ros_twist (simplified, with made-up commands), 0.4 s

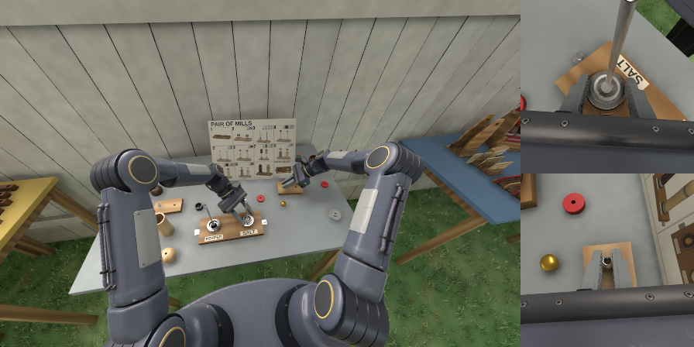R 561 -212 42, 9 70 -70, 99 -13 0, 12. L 410 -13 50, -51 -49 -71, -70 71 1, 46. Base. Camera 53 -13 696, 67 -10 -73, -15 -99 0

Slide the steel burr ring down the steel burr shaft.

right_twist: {linear: {x: 0.000, y: 0.000, z: 0.000}, angular: {x: 0.00, y: 0.00, z: 0.00}}
right_gripper: {position: 0.000}
left_twist: {linear: {x: 0.014, y: 0.014, z: 0.020}, angular: {x: 0.00, y: 0.00, z: 0.00}}
left_gripper: {position: 0.046}
cmd_vel: {linear: {x: 0.000, y: 0.000}, angular: {z: 0.000}}
